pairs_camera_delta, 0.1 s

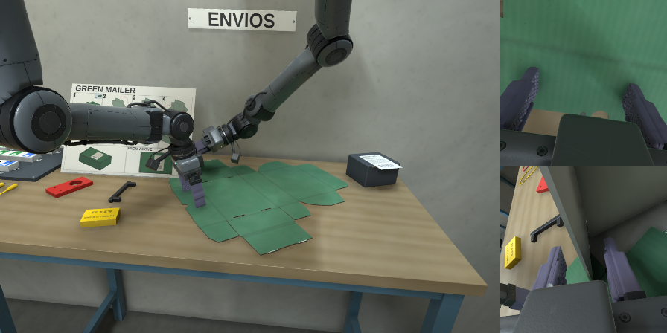R -201 -39 1024, -89 45 -4, 2 13 99, 44. L -160 77 890, 12 88 46, 49 35 -80, 94. Base. Camera 435, 3 -92 -38

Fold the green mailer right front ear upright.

R: position x=-13 y=+7 z=+0 rotation rx=+0.1 ry=+0.1 rz=+0.0 | L: position x=-1 y=+5 z=+2 rotation rx=+0.0 ry=-0.4 rz=-0.1 grip=+1 | base forward=+0 left=+0 turn_left=+0.0
